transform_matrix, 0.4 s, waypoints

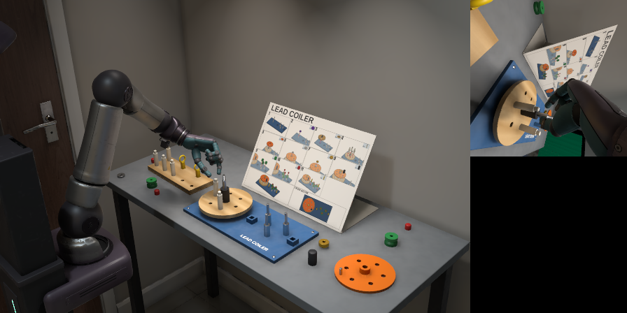R 514 -6 921, -19 -72 -67, 97 -24 -2, 9, tips 15 29 124, 15 63 126, 6 43 74, -10 40 66, -22 39 59. Base. Camera -463 -1225 1733, 59 68 -44, 74 -68 -5
matrix: 0.150 0.970 -0.190 0.514 0.651 -0.242 -0.719 -0.006 -0.744 -0.016 -0.668 0.921; gripper: 0.009; thumb: 0.015 0.029 0.124; index: 0.015 0.063 0.126; middle: 0.006 0.043 0.074; ring: -0.010 0.040 0.066; little: -0.022 0.039 0.059
base: 0.000 0.000 0.000

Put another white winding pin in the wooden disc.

matrix: 0.402 0.869 -0.287 0.514 0.713 -0.494 -0.497 -0.006 -0.574 -0.004 -0.819 0.923; gripper: 0.001; thumb: 0.015 0.034 0.124; index: 0.017 0.054 0.126; middle: 0.006 0.043 0.075; ring: -0.010 0.040 0.065; little: -0.021 0.039 0.058
base: 0.000 -0.001 0.000
